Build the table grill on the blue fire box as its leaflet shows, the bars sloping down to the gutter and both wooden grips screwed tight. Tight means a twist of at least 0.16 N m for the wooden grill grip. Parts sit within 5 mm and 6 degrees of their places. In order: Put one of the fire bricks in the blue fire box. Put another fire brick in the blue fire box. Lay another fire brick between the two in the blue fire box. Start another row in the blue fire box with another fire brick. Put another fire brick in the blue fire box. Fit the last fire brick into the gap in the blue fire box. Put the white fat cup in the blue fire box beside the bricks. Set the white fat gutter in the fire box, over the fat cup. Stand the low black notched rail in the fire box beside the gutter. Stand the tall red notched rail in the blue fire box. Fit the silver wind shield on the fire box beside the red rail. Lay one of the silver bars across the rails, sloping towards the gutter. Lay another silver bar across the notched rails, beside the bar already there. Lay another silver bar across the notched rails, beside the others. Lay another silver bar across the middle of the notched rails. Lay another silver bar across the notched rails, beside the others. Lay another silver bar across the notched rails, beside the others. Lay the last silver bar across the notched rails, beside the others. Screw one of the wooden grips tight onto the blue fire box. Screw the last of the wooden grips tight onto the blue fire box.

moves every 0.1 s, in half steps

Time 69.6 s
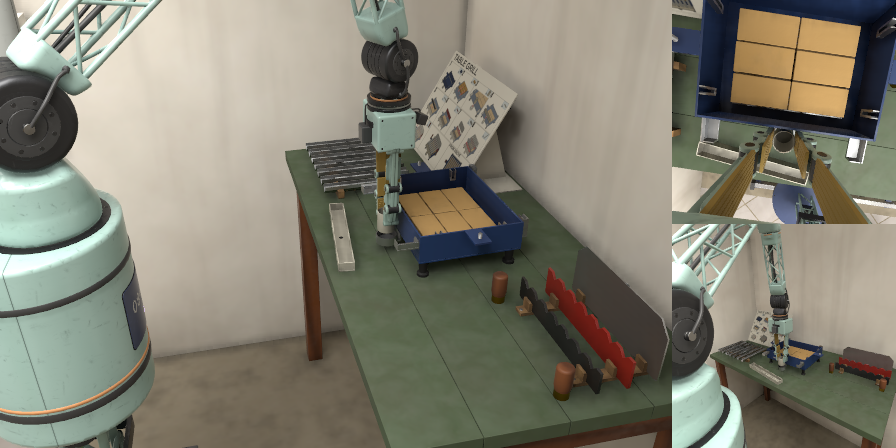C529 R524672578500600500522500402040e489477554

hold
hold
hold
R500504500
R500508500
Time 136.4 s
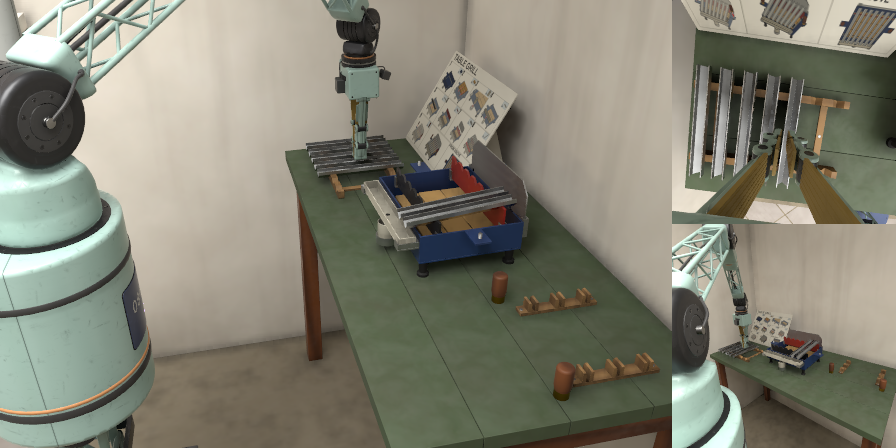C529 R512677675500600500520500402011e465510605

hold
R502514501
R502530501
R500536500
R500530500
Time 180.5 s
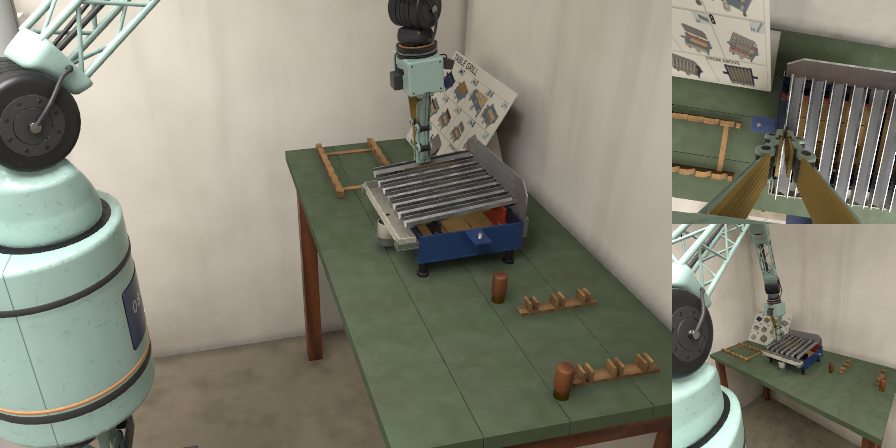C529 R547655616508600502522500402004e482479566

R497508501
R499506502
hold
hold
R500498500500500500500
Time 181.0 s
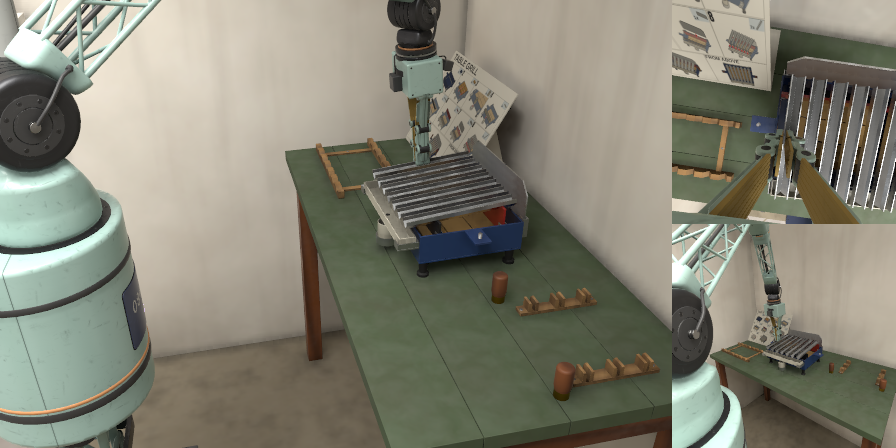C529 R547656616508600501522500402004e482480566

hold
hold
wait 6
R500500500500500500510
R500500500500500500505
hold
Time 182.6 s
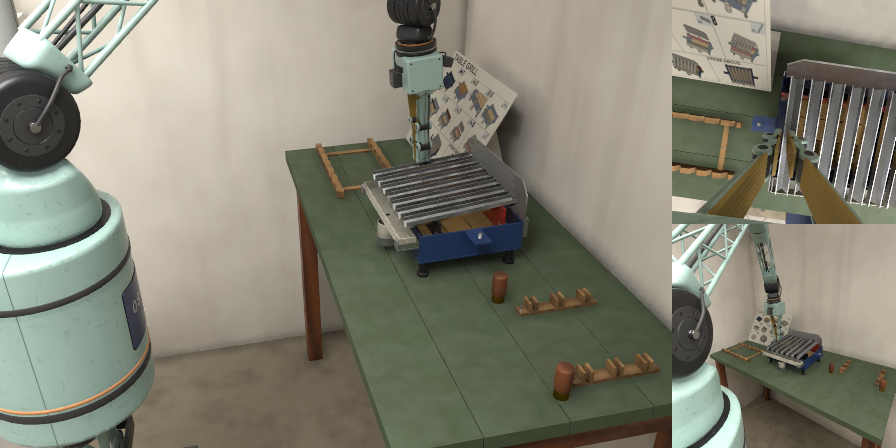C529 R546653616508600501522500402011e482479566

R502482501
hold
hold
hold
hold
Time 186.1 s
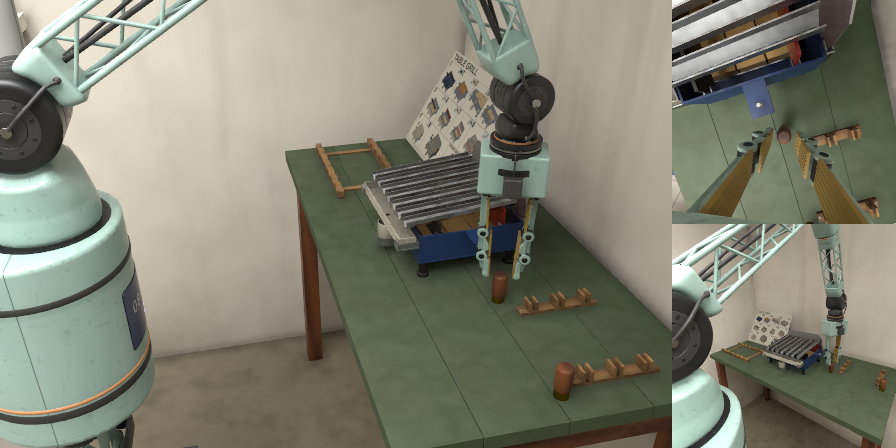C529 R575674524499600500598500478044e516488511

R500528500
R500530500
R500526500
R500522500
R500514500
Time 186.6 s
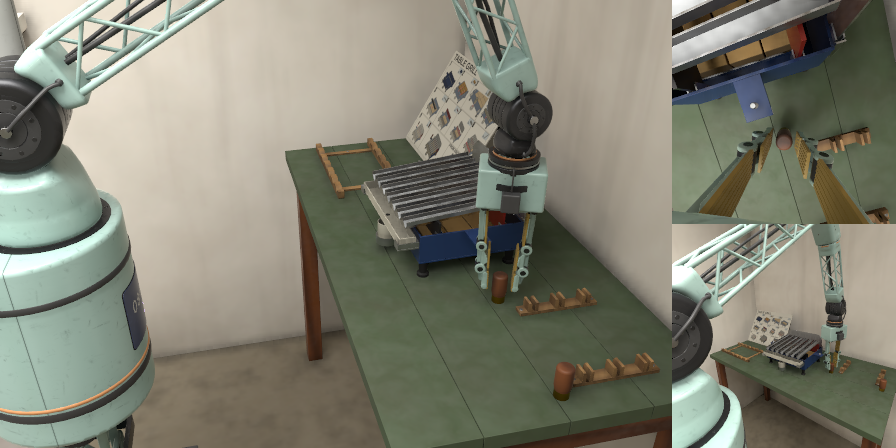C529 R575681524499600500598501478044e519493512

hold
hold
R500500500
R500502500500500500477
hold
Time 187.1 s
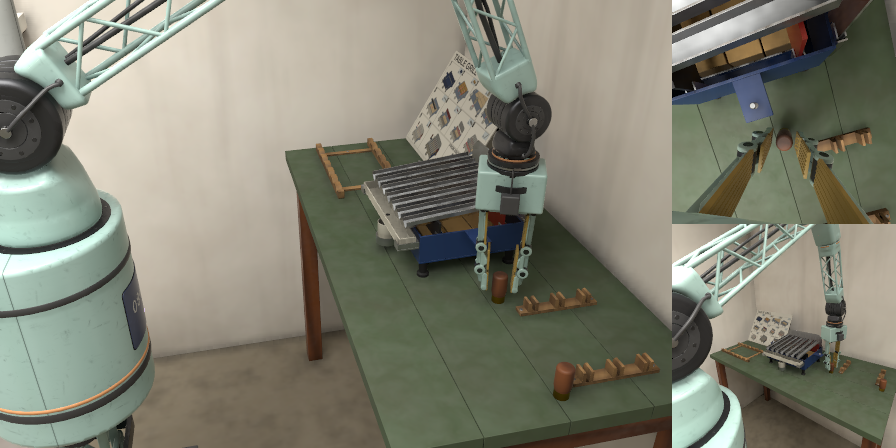C529 R575682524500600500598500478044e519494512

hold
hold
hold
hold
hold
hold
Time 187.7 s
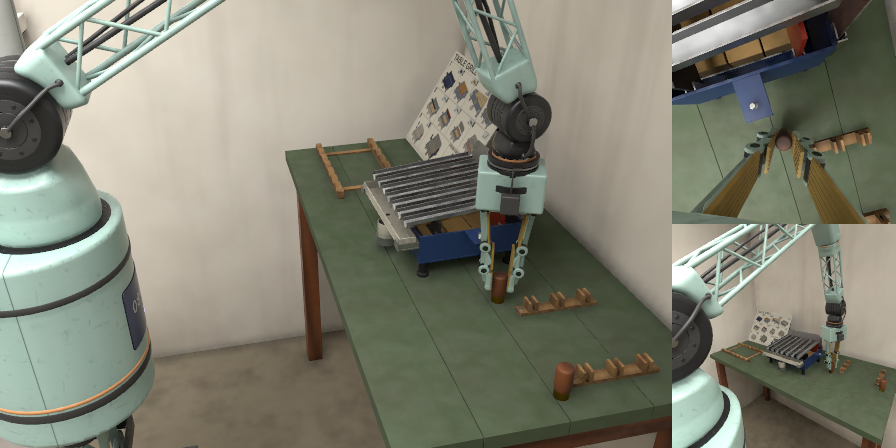C529 R575682524500600500598500478028e519494512

hold
hold
R500496500500500500490
R500480500
R500460500
R499440502
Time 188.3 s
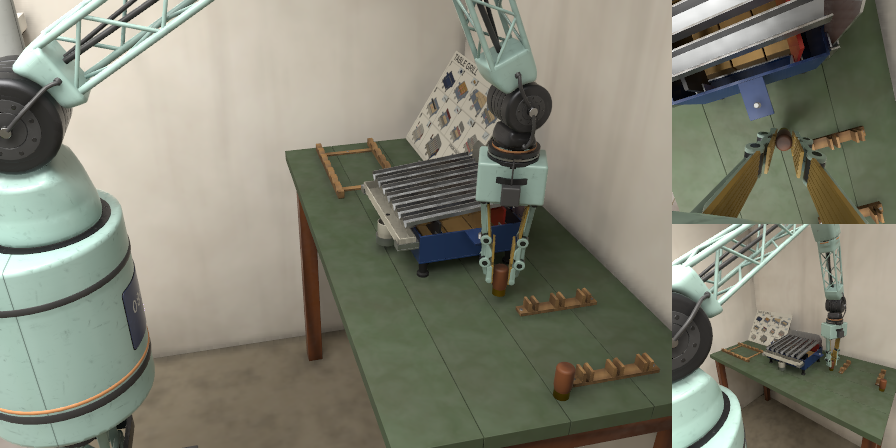C529 R575676524500600500598500478028e517490511

R498426503500498500500
R496416507499496502500
R495410513499496502500
R489412526501492503500
R483416541501486503500
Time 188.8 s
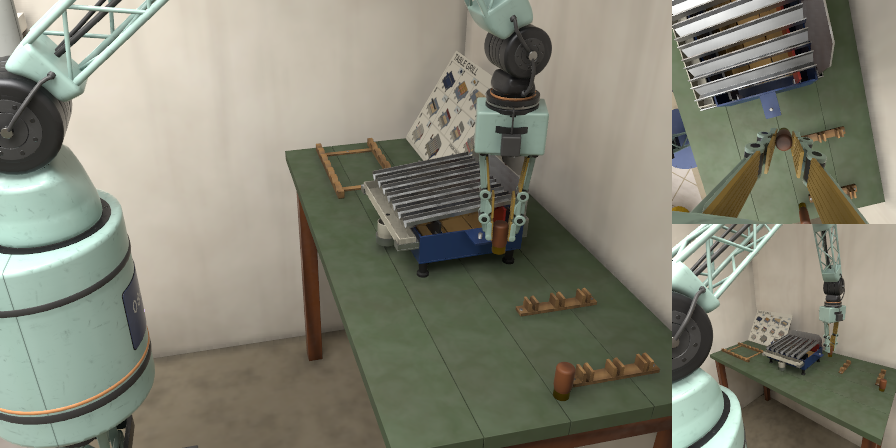C529 R573652528501600500599499484028e506474511

R475442559499478502500
R470474568498474503500
R476506553499480502500
R487522527501490503500
R495518509
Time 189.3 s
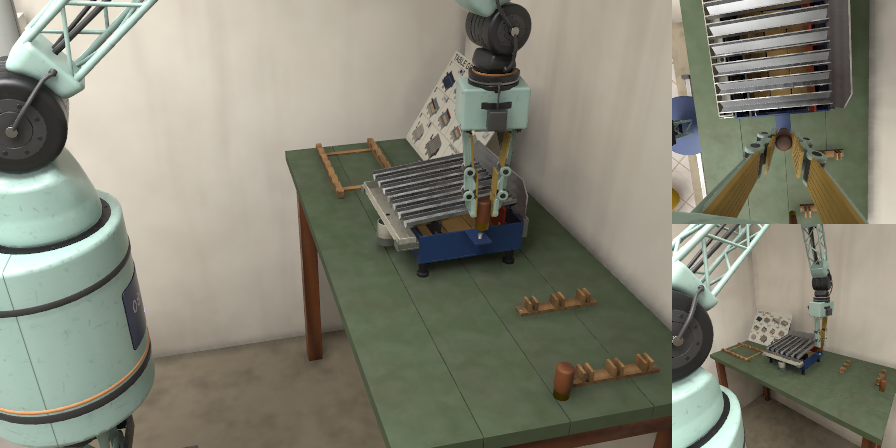C529 R568650541500600499600500499028e500470520

hold
hold
hold
hold
hold
R500504500
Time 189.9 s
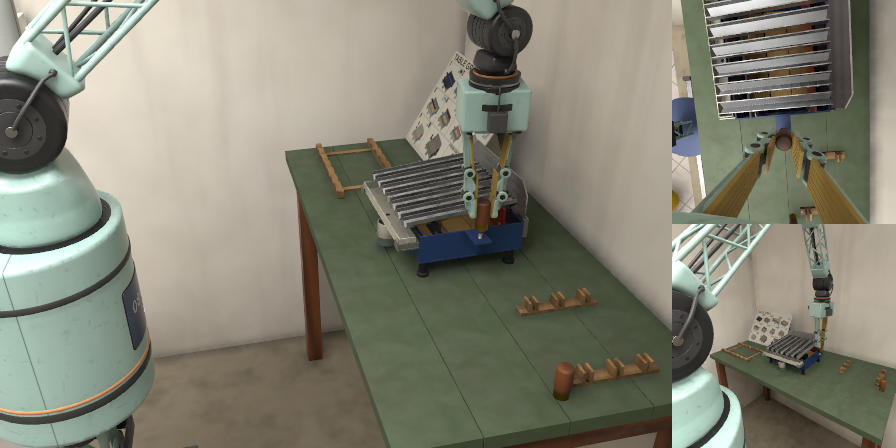C529 R568650541500600500600500499028e500471519

R500508500
R501510498
R501510498
R500512500
R500512500
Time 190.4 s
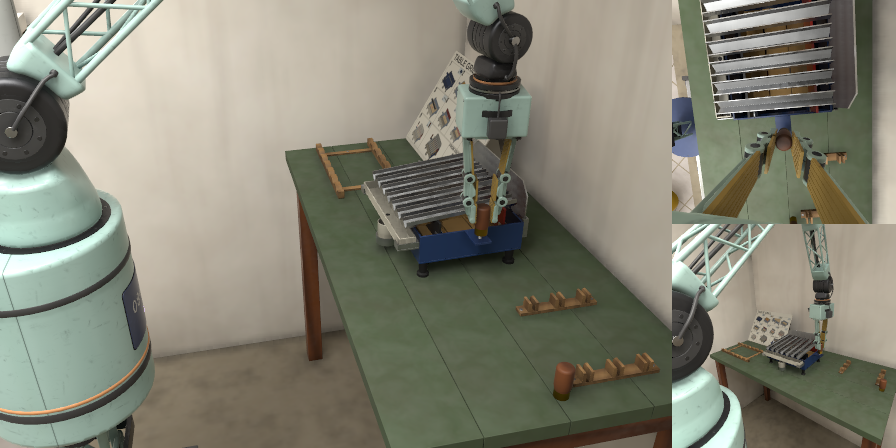C529 R568653540500600500600500499028e502472520

R500510500
R500508500501500498500
R500506500
hold
hold
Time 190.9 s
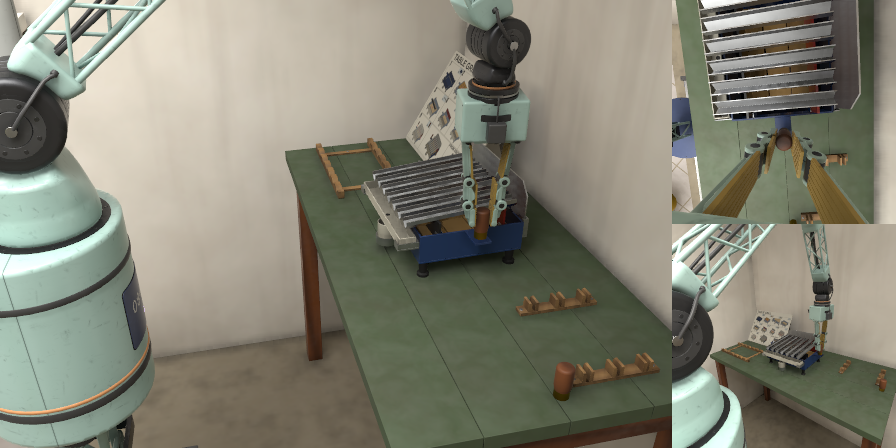C529 R568654541500600500600500499028e503473520

hold
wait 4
R501500498500534500500
R501500498500568500500
R501500498500580500500
R500500500500582500500
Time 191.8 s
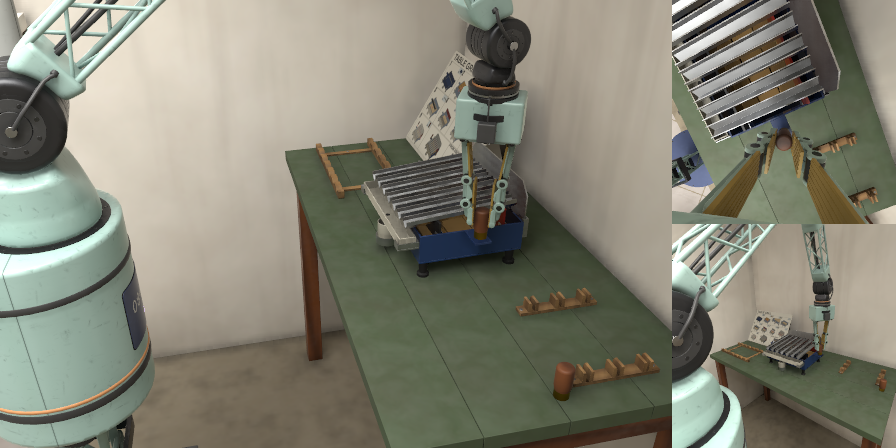C529 R568654541500600500592500460028e503473520

R500500500500582500500
R500500500500580500500
R501500498500580500500
R501500498500580500500
R501500498500580500500
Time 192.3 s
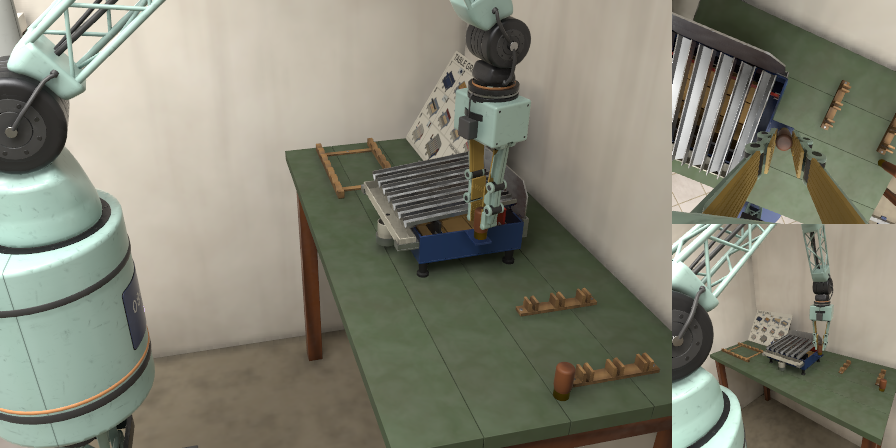C529 R568654541500600500538500408028e503473520

R500500500500580500500
R500500500500580500500
R500500500500582500500
R500500500500580500500
R500500500500580500500
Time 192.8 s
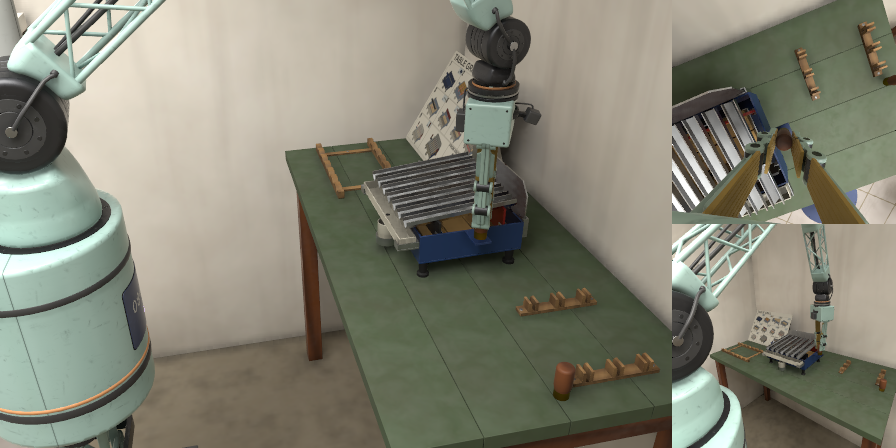C529 R568654541500600500463500407028e503474520

R500500500500580500500
R500500500500580500500
R500500500500580500500
R500500500500578500500
R500500500500580500500
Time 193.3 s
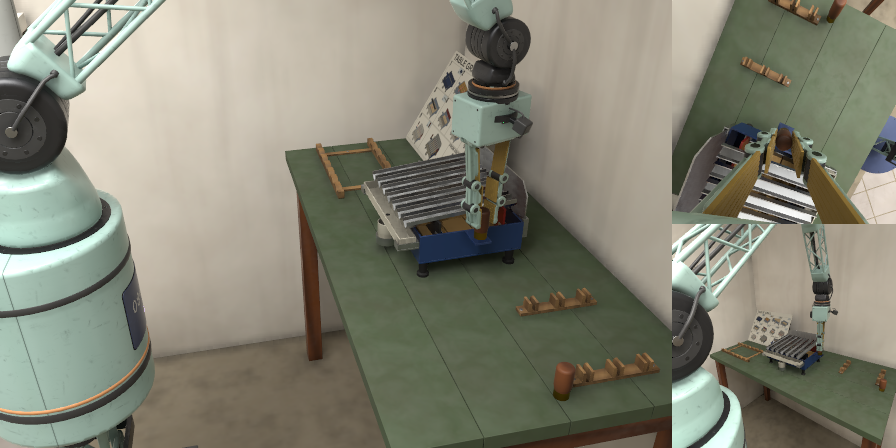C529 R568654541500600500412500452028e503474520

R500500500500580500500
R500500500500580500500
R500500500500580500500
R500500500500580500500
R500500500500580500500
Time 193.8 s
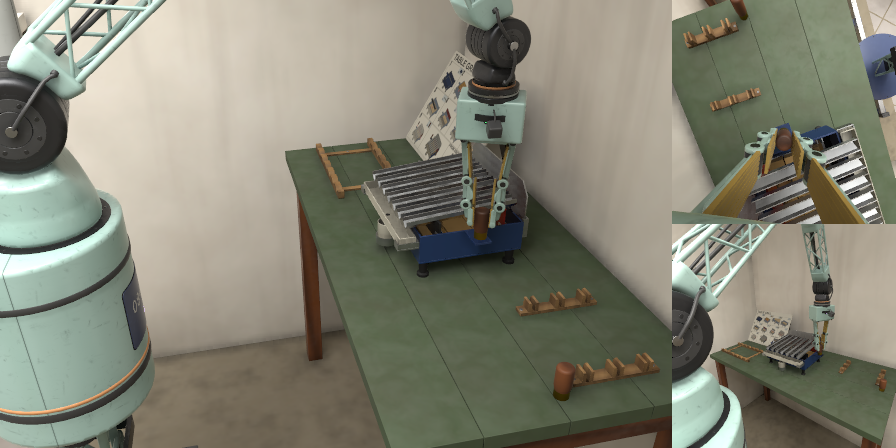C529 R568654541500600500406500534028e503474520

R500500500500580500500
R500500500501580498500
R500500500501576498500
R500500500500546500500
hold
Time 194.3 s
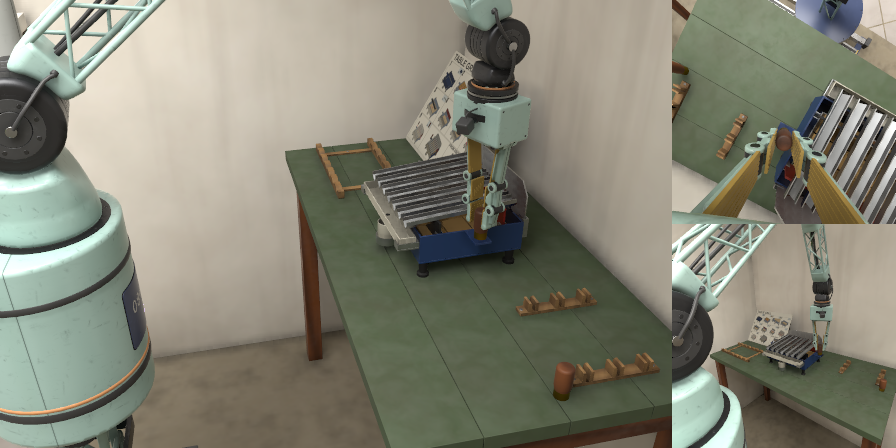C529 R568654541500600500446500584028e503474520

R502500501500502500500
hold
R501500498500502500510
hold
hold
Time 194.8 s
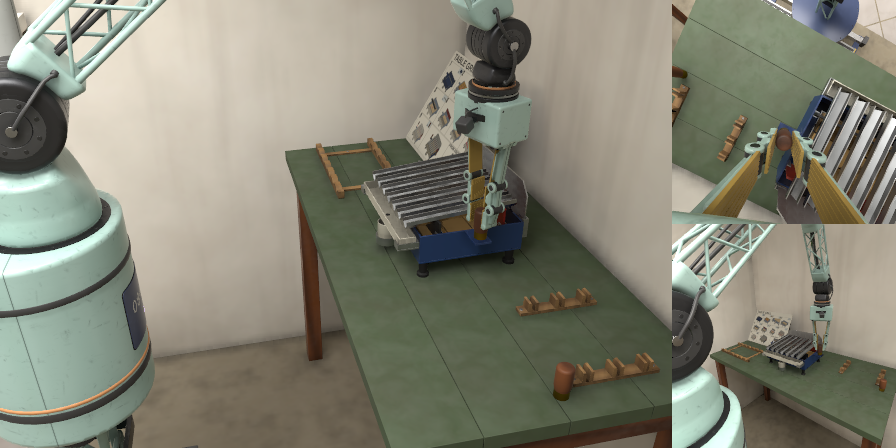C529 R568654540500600500448500585031e503474520

R500500500
R499500502500494500500
R500500500500466500500
R500500500500436500500
R500500500500420500500
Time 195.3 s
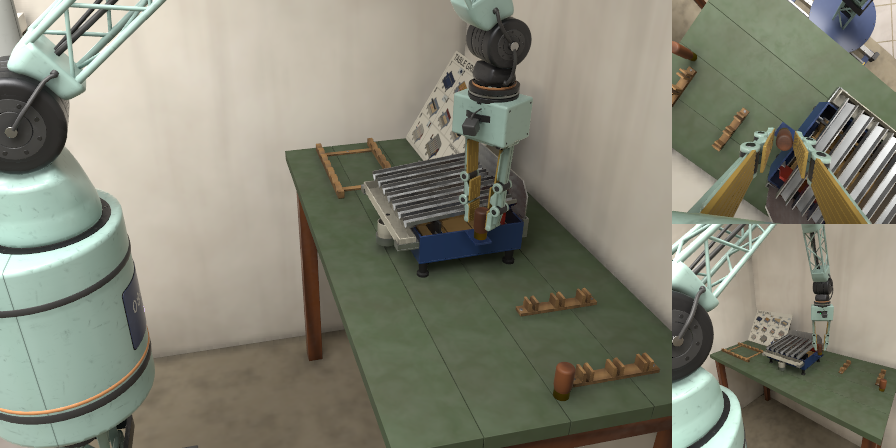C529 R568654540500600500428500570038e503474520

R500500500500418500500
R500500500500420500500
R500500500500422500500
R500500500500420500500
R500500500500420500500
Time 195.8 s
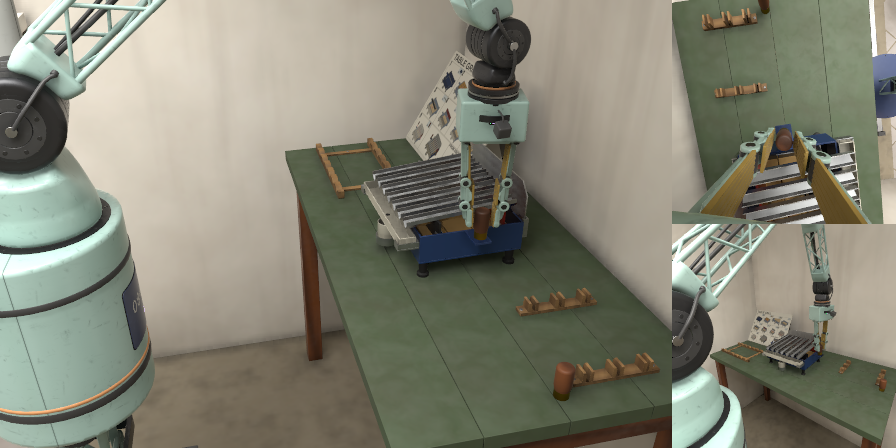C529 R568654540500600500400500500038e503474520

R500500500500420500500
R500500500500420500500
R500500500500420500500
R500500500500422500500
R500500500500422500500
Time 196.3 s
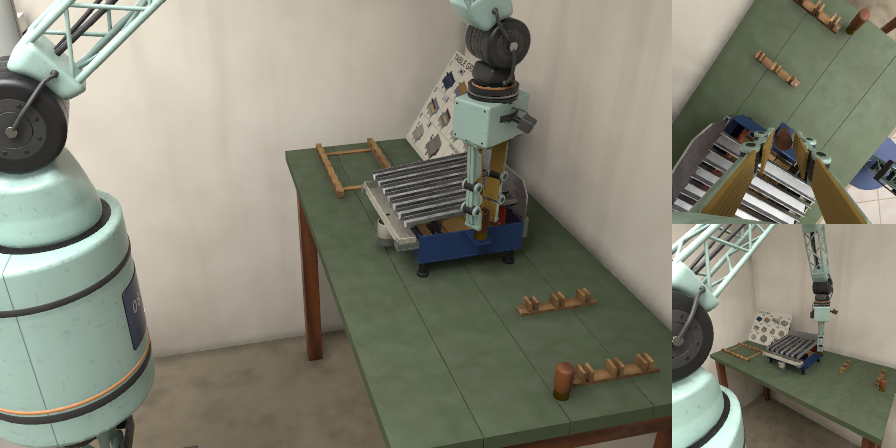C529 R568655540500600500428500431038e503474520

R500500500500420500500
R500500500500420500500
R500500500500420500500
R502500501500420500500
R502500501500420500500
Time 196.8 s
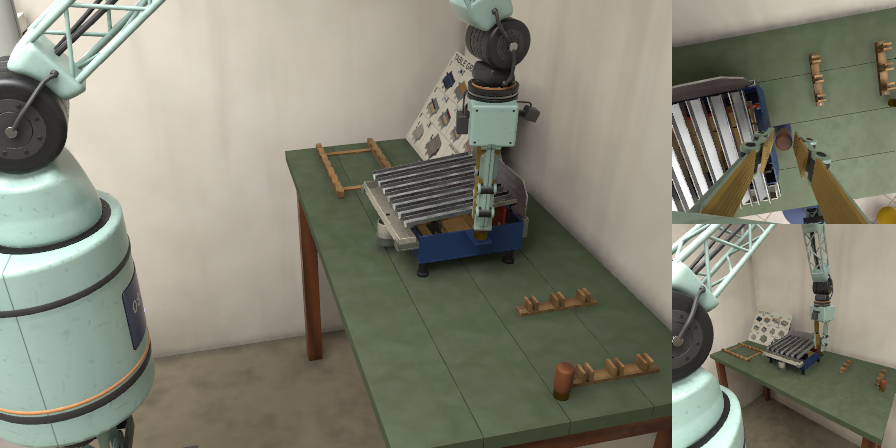C529 R568655541500600500497500400038e503474520

R500500500500422500500
R498500499500422500500
R500500500500420500500
R500500500500420500500
R500500500500420500500
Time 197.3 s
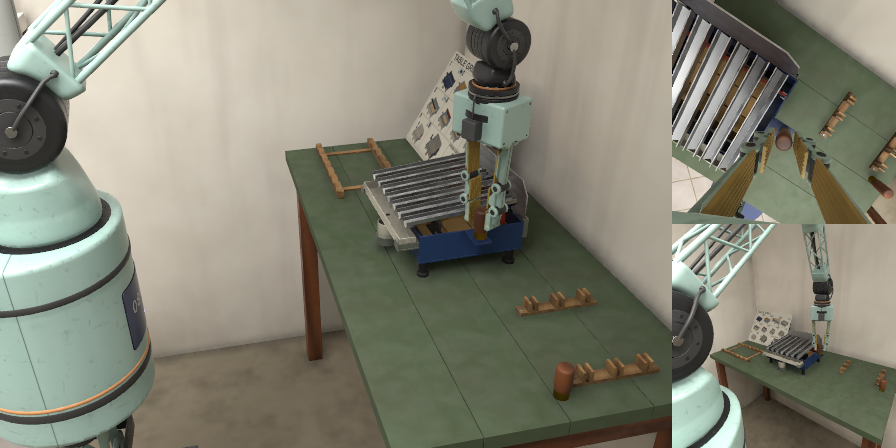C529 R568655541500600500566500425038e503474520

R500500500500420500500
R500500500498420499500
R500500500498420499500
R500500500500420500500
R501500498500420500500
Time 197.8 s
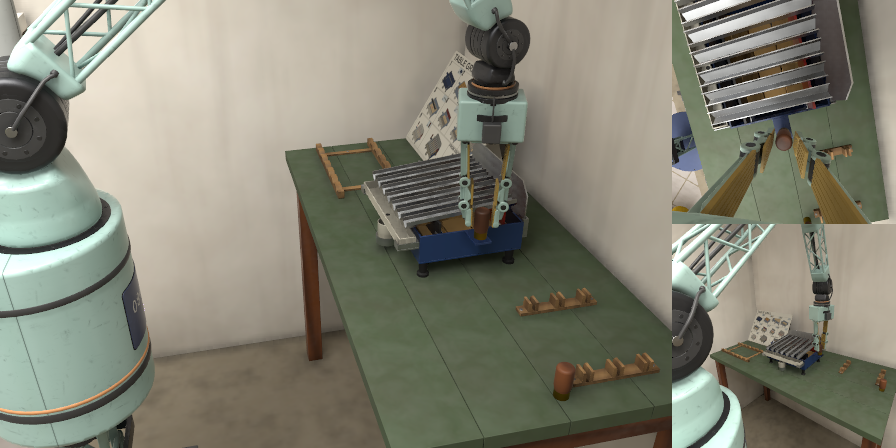C529 R568655541500600500600500493038e503474520

R500500500500422500500
R500500500500422500500
R500500500500420500500
R500500500500420500500
R500498500500420500500
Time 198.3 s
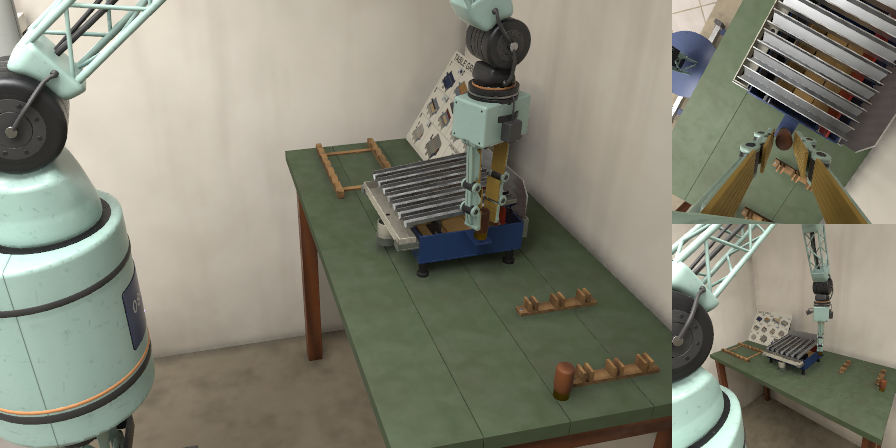C529 R568655540500600500577500563038e503474520

R500500500500420500500
R500500500500420500500
R500500500500420500500
R500500500500420500500
R500500500500430500500
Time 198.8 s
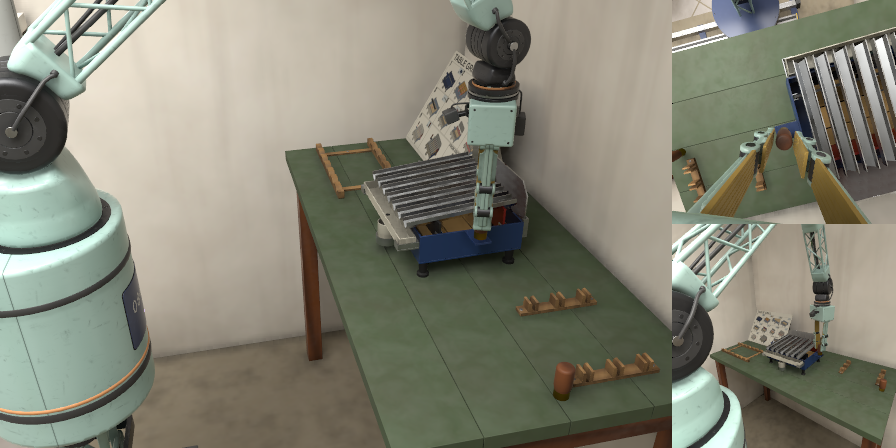C529 R568654540500600500511500599038e503474520

R500500500500462500500
hold
R500500500500500500500
hold
R500500500500500500482
hold
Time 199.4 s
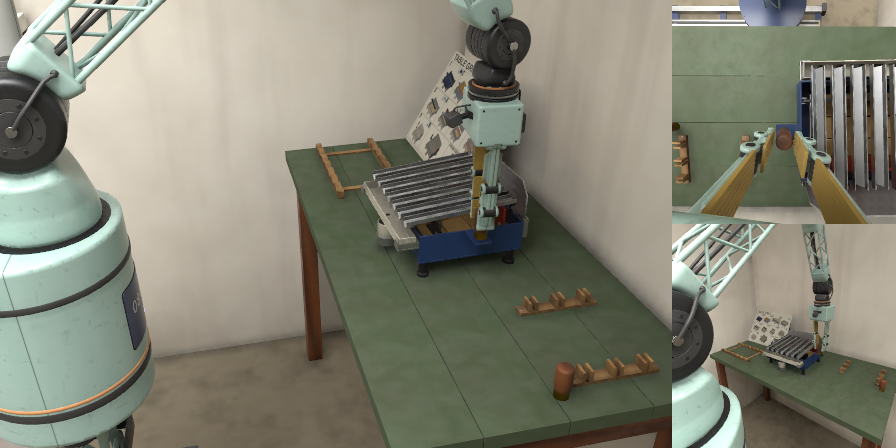C529 R568654540500600500494500600038e503474520

hold
hold
hold
hold
R500500500500510500500
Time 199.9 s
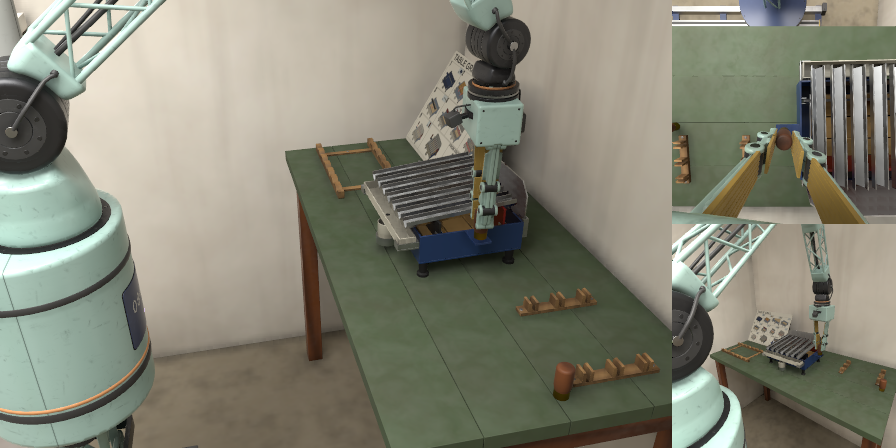C529 R568654541500600500495500600028e503474520

R500500500500542500500
R500500500500568500500
R500500500500578500500
R500500500500580500500
R500500500500580500500
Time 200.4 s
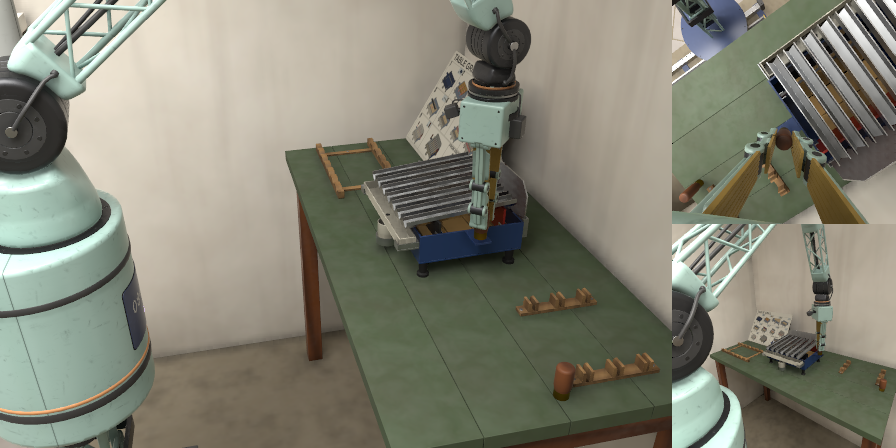C529 R568654541500600500557500582028e503474520

R500500500500580500500
R500500500500580500500
R500500500500580500500
R500500500500580500500
R500500500500580500500
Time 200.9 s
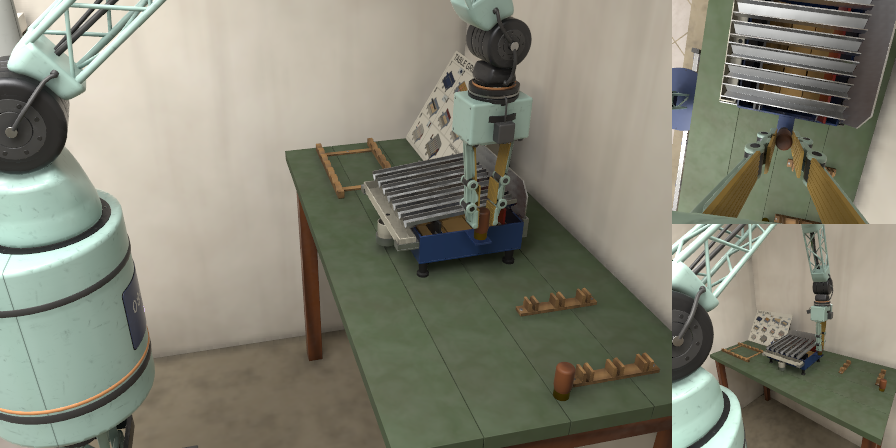C529 R568655540500600500598500519028e503474520

R500500500500580500500
R500500500501580498500
R500500500501580498500
R500500500500580500500
R502500501500580500500
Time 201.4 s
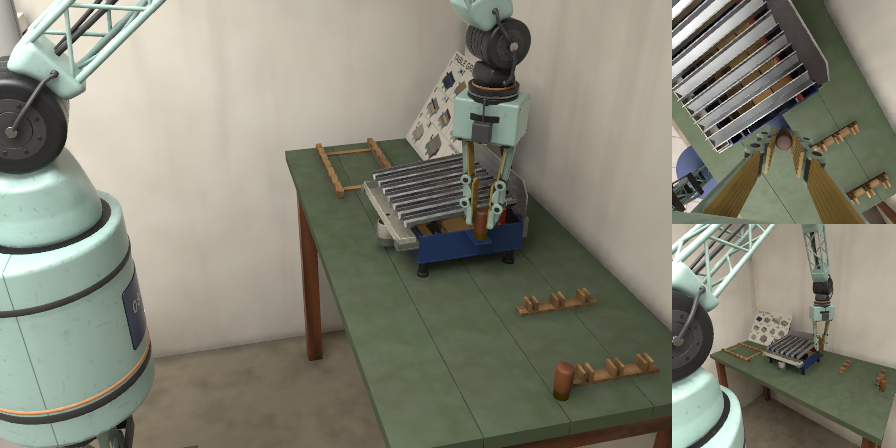C529 R568655540500600500584500446028e503474520

R502500501500580500500
R502500501500580500500
R502500501500580500500
R502500501500580500500
R501500498500580500500
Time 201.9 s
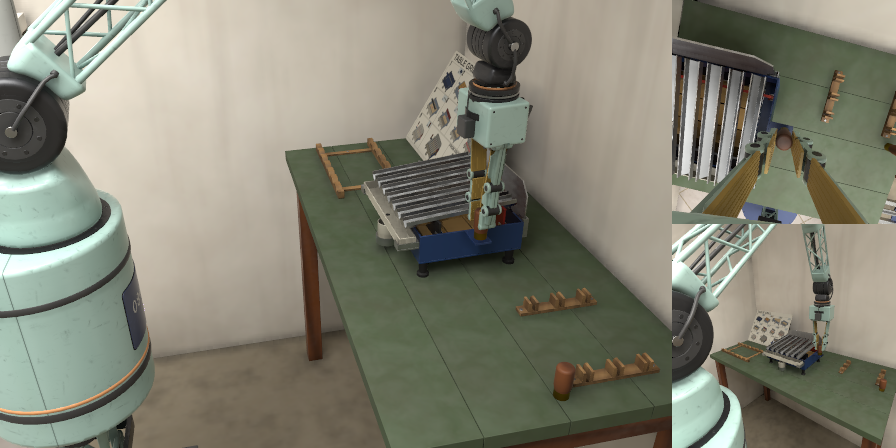C529 R568655541499600500523500403028e503474520

R501500498501578498500
R501500498501580498500
R502500501500580500500
R502500501500580500500
R503500499500580500500
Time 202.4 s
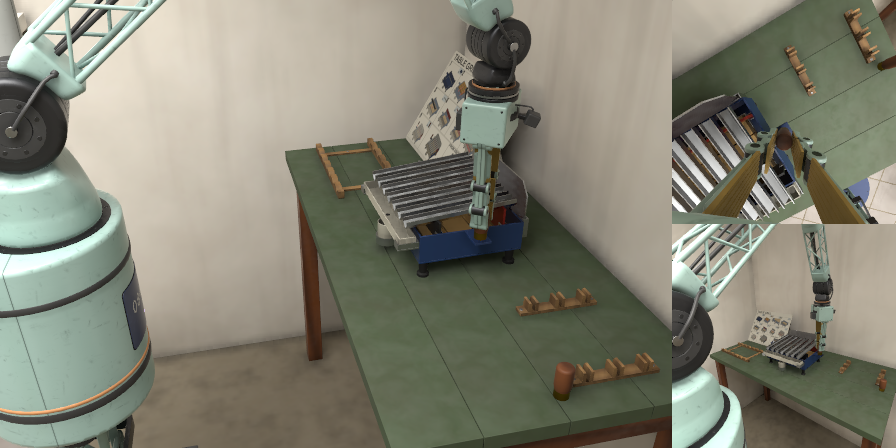C529 R568655541500600500449500414028e503474520

R501500498500580500500
R501500498500580500500
R501500498498580499500
R501500498498580499500
R501500498500580500500
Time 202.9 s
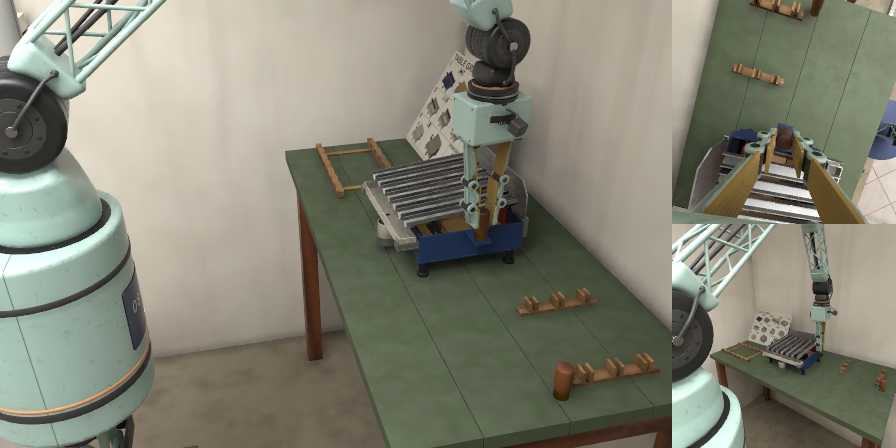C529 R568655541500600500404500473028e503474520

R501500498500580500500
R501500498500580500500
R501500498500580500500
R501500498500580500500
R501500498500580500500
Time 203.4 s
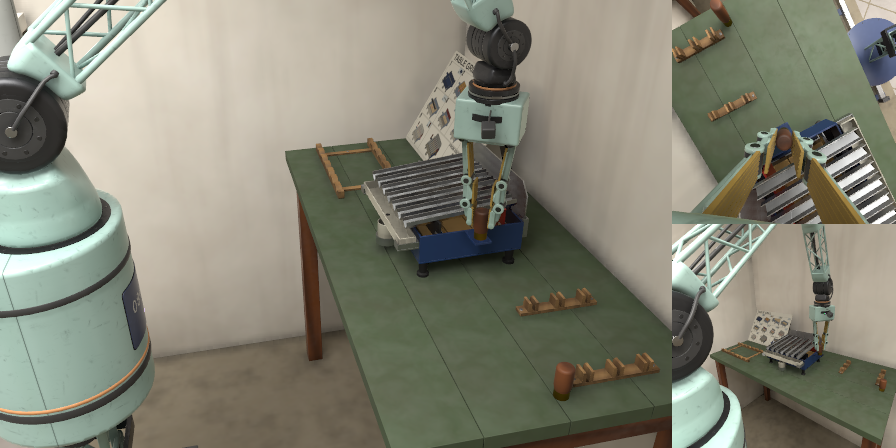C529 R568655541500600500412500547028e503474520

R501500498500580500500
R501500498500580500500
R501500498500564500500
R500500500500532500500
hold
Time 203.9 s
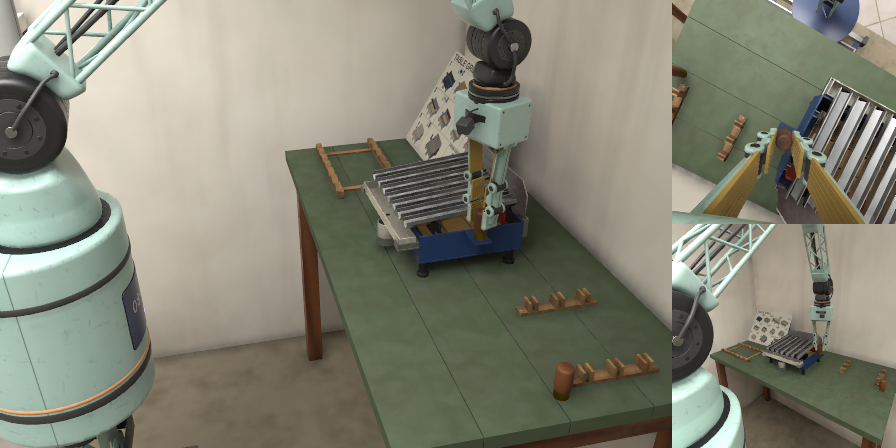C529 R568655541500600500448500585028e503474520

hold
R501500498500500500510
hold
hold
hold
R499500502500496500500
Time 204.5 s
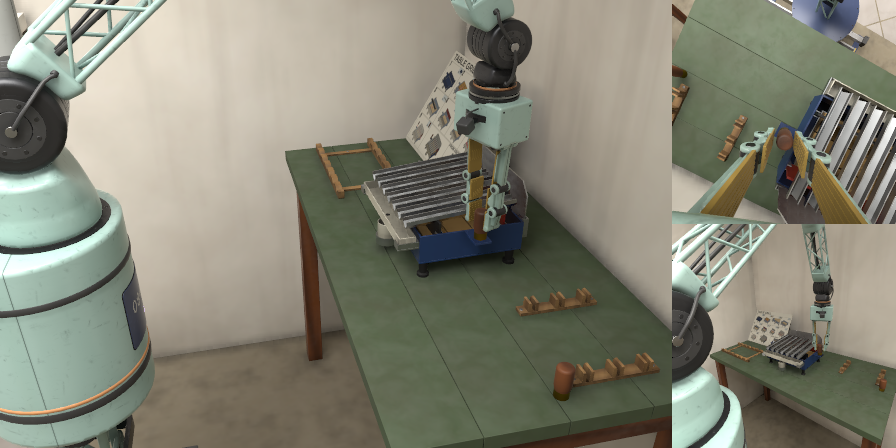C529 R568655540500600500448500585038e503474520

R500500500500468500500
R500500500500438500500
R500500500500424500500
R500502500500420500500
R498500499500420500500
